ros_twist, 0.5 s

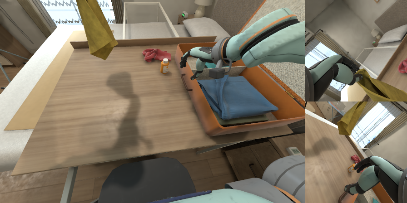R 444 -190 183, 16 6 -98, 92 34 18, 48, tips 12 9 104, 18 69 105, 3 70 105. L 663 131 414, 36 -10 -93, -90 24 -37, 2, tips 14 -34 103, 18 -50 105, 4 -48 104. Base. Head -9 46. Camera 170 -13 428, 54 -10 -84, -15 -99 3

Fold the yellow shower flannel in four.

right_twist: {linear: {x: 0.000, y: 0.000, z: 0.000}, angular: {x: 0.00, y: 0.00, z: 0.00}}
right_gripper: {position: 0.048}
right_thumb: {thumb_x: 0.000, thumb_y: 0.000, thumb_z: 0.000}
right_index: {index_x: 0.000, index_y: 0.000, index_z: 0.000}
right_middle: {middle_x: 0.000, middle_y: 0.000, middle_z: 0.000}
left_twist: {linear: {x: 0.000, y: 0.000, z: 0.000}, angular: {x: 0.00, y: 0.00, z: 0.00}}
left_gripper: {position: 0.000}
left_thumb: {thumb_x: 0.000, thumb_y: 0.000, thumb_z: 0.000}
left_index: {index_x: 0.000, index_y: 0.000, index_z: 0.000}
left_middle: {middle_x: 0.000, middle_y: 0.000, middle_z: 0.000}
cmd_vel: {linear: {x: 0.000, y: 0.000}, angular: {z: 0.000}}
head: {pan: 0.00, tilt: 0.00}
